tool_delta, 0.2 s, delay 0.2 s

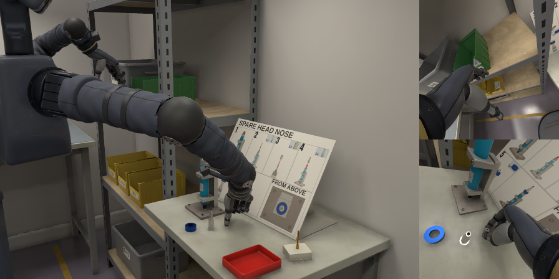R 52 517 1051, -21 98 5, 23 0 97, 0, tips 15 35 125, 16 57 126, 6 44 69, -10 41 61, -21 41 55. L -362 144 1372, 0 100 0, -71 0 -71, 96, tips 15 12 123, 21 -106 124, 4 -106 125, -13 -107 122, -28 -104 102. Base. Camera 532, 0 25 97, 100 1 0

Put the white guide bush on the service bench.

R500500500500500500504t500496500i500503500m500500500r500500500l500500500 L500500500 B500500500
